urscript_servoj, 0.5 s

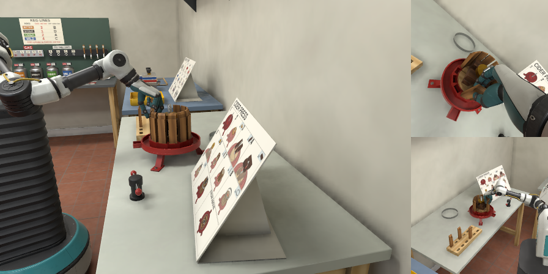R joints 17 66 99 51 -73 27, 494 -552 172, 1 -1 -100, 95 -32 1, 10, tips 15 34 124, 24 58 125, 7 58 125, -10 43 56, -22 42 51. Torso joints 291. Base. Camera 93 -1559 454, 51 80 -33, 84 -54 0
servoj([0.3032, 1.1570, 1.7302, 0.8908, -1.2753, 0.4798])
rq_move(230)
set_thumb([0.015, 0.034, 0.124])
set_index([0.024, 0.058, 0.125])
set_middle([0.007, 0.058, 0.125])
set_ring([-0.010, 0.043, 0.056])
set_little([-0.022, 0.042, 0.051])
set_torso([0.291])
set_base([0.000, 0.000, 0.0000])

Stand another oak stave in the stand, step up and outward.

servoj([0.3837, 1.1684, 1.7450, 0.9161, -1.3599, 0.4722])
rq_move(196)
set_thumb([0.015, 0.026, 0.124])
set_index([0.024, 0.066, 0.125])
set_middle([0.007, 0.067, 0.126])
set_base([0.000, 0.000, 0.0001])
